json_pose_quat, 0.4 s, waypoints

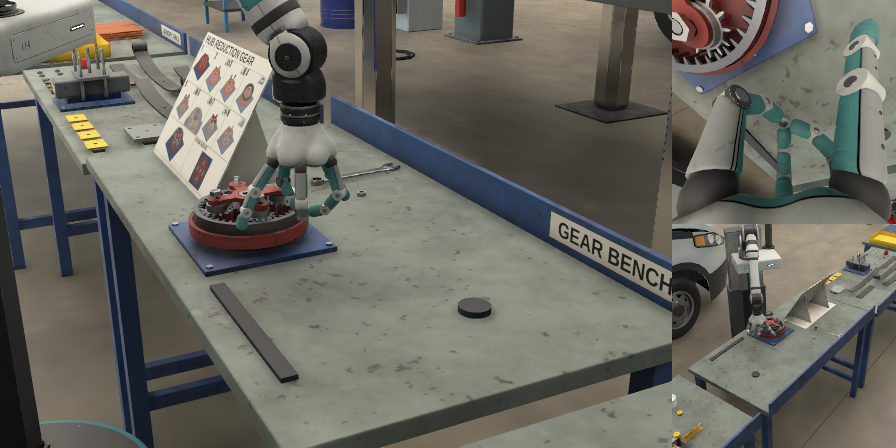R 623 -100 99, 1 0 -100, 71 -70 1, 14, tips 0 -15 132, 99 -32 141, 9 12 132, -9 13 132, -93 -30 143. Base. Camera 903 -1338 584, -17 91 -37, 98 18 -2
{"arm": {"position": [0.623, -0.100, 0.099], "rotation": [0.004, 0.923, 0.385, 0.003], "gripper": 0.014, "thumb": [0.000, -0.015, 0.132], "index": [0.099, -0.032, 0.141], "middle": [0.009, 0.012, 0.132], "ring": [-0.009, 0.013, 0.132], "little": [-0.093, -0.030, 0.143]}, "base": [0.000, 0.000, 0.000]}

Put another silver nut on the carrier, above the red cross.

{"arm": {"position": [0.557, -0.029, 0.119], "rotation": [0.000, 0.929, 0.370, 0.003], "gripper": 0.000, "thumb": [0.000, -0.012, 0.130], "index": [0.099, -0.032, 0.139], "middle": [0.007, 0.010, 0.131], "ring": [-0.007, 0.010, 0.130], "little": [-0.090, -0.030, 0.145]}}
